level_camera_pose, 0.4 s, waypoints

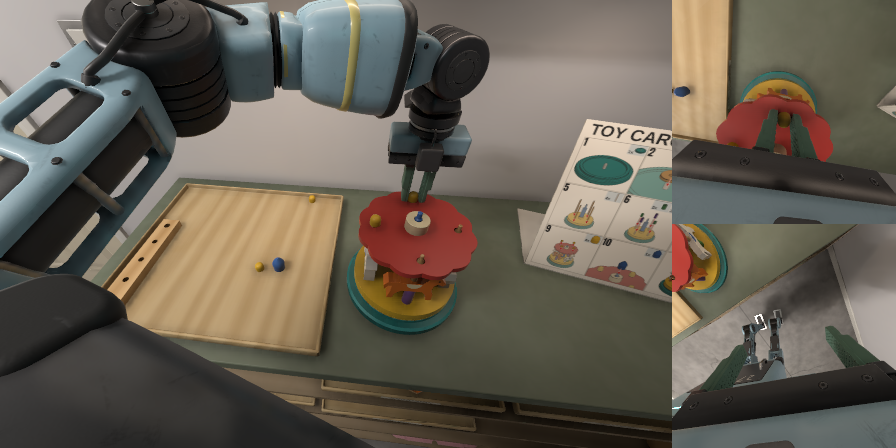R 304 128 7, 0 100 0, 92 0 -39, 110. L 139 310 376, 0 100 0, 99 0 -11, 19. Base. Head 23 46. Camera 492, 0 72 70, 100 0 0
R576532252500600500592500461110 L535577344500600500599500489019 B500500500 E500500

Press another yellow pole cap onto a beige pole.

L535577344500600500599500489030
